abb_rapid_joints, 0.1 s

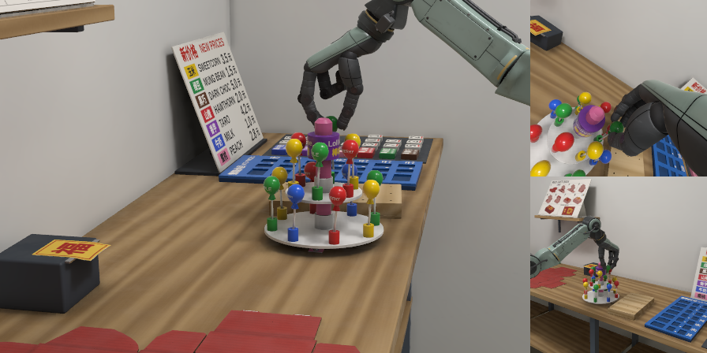R joints 20 19 106 9 -88 -12, 648 -150 1052, 0 0 -100, 100 -9 0, 20, tips 20 37 148, 31 76 150, 8 77 150, -14 51 67. Torso joints 777. Base. Camera 317 1330 1324, 28 -93 -24, -96 -29 -2
MoveAbsJ [19.6,18.9,105.6,8.6,-88.2,-11.9], vmax, fine, tool0;
g_MoveTo 20.0;
Set_thumb [19.8,37.2,148.0];
Set_index [30.8,75.9,149.8];
Set_middle [7.8,76.8,149.9];
Set_ring [-13.6,51.5,67.5];
Set_torso [776.7];
Set_base [0.0,0.0,0.0];

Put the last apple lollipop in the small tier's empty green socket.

MoveAbsJ [19.7,18.9,105.5,8.8,-87.9,-11.9], vmax, fine, tool0;
g_MoveTo 4.6;
Set_thumb [20.3,47.9,145.2];
Set_index [30.0,71.1,148.6];
Set_middle [7.6,69.3,147.2];
Set_ring [-13.6,51.2,67.2];
